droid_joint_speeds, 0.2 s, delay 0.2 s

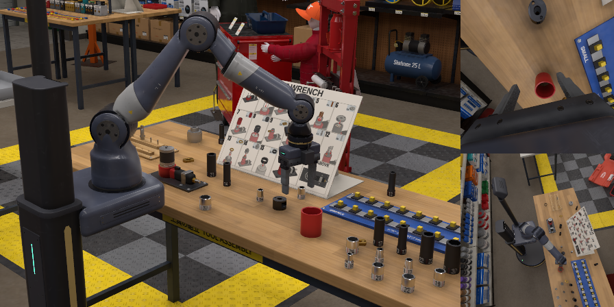R joints 54 47 74 0 59 -131, 366 -422 125, 0 0 -100, 97 -22 0, 80. Torso joints 575. Base. Camera -1046 -1505 833, 68 65 -33, 69 -72 0

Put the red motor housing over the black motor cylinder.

[-0.01, -0.02, 0.03, -0.01, -0.01, 0.01, 0.27, 0.000, -0.013, -0.065, 0.00]
